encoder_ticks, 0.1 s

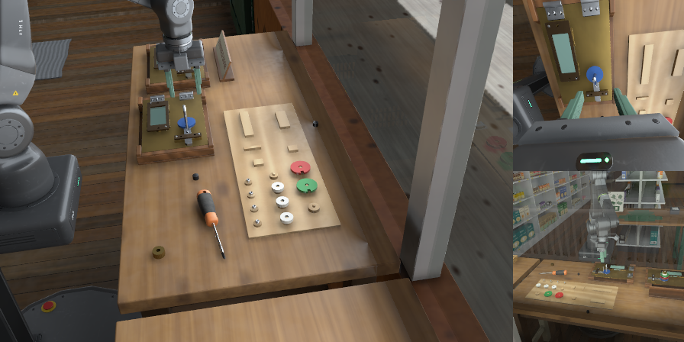R joints -29 28 95 0 57 -60, 468 156 140, 0 1 -100, 100 -1 0, 56. Torso joints 503. Base. Camera 480 -1080 815, 10 79 -61, 99 -16 -4
1714,2362,3133,2051,2693,1364,56,503,0,0,2048

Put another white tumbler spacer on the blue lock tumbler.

1769,2346,3088,2051,2756,1310,52,503,0,0,2048
